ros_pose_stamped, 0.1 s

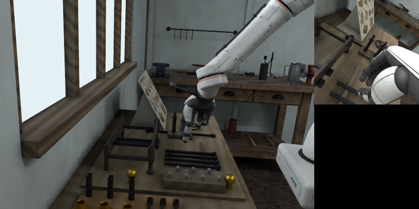R 515 -125 97, 14 1 -99, 11 -99 0, 14, tips 22 48 177, 33 84 178, 9 84 178, -14 57 94, -30 55 84. Base. Camera 476 891 481, 15 -96 -26, -98 -16 5
pose: {position: {x: 0.5146, y: -0.1245, z: 0.0973}, orientation: {x: -0.996, y: -0.053, z: -0.068, w: 0.004}}
gripper: {position: 0.0143}
thumb: {thumb_x: 0.0215, thumb_y: 0.0485, thumb_z: 0.1766}
index: {index_x: 0.0334, index_y: 0.0841, index_z: 0.1777}
middle: {middle_x: 0.0092, middle_y: 0.0841, middle_z: 0.1777}
ring: {ring_x: -0.0140, ring_y: 0.0573, ring_z: 0.0936}
little: {little_x: -0.0304, little_y: 0.0555, little_z: 0.0845}
base: {forward: 0.0000, left: 0.0000, turn_left: 0.000}

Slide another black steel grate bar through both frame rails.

pose: {position: {x: 0.4764, y: -0.1285, z: 0.0786}, orientation: {x: -0.996, y: -0.053, z: -0.068, w: 0.003}}
gripper: {position: 0.0144}
thumb: {thumb_x: 0.0217, thumb_y: 0.0486, thumb_z: 0.1766}
index: {index_x: 0.0333, index_y: 0.0838, index_z: 0.1777}
middle: {middle_x: 0.0091, middle_y: 0.0842, middle_z: 0.1777}
ring: {ring_x: -0.0139, ring_y: 0.0572, ring_z: 0.0931}
little: {little_x: -0.0300, little_y: 0.0555, little_z: 0.0846}
base: {forward: -0.0001, left: 0.0000, turn_left: 0.000}
